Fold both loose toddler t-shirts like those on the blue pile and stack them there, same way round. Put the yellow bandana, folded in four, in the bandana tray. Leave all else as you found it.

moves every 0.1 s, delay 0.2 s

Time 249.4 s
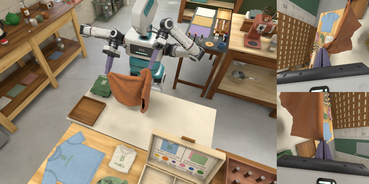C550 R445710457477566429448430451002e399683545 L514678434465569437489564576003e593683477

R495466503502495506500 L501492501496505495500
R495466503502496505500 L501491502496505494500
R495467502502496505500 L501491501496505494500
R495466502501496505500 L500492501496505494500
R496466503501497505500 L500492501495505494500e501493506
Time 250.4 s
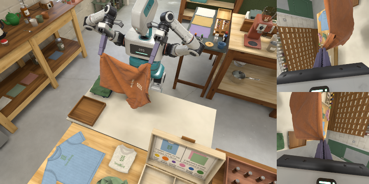C550 R440673460476567430474426438002e409669548 L515669435466567434517574565003e592676482

hold
hold
R499500500
hold
hold
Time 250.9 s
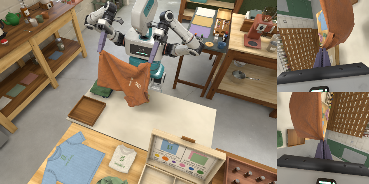C550 R440668460475566430478425437002e411667548 L515668436467566433522575563003e592675482

hold
hold
R500500500501499500500
hold
R500500500500500500500
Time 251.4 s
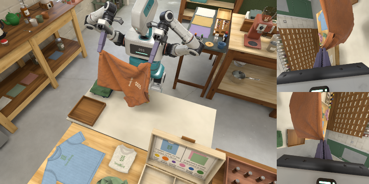C550 R440668460475566430478425437002e411667548 L515668436467566433522575563003e592675482

hold
hold
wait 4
R499502501 L501497501
R499505502 L503494501
R498508504 L504490502
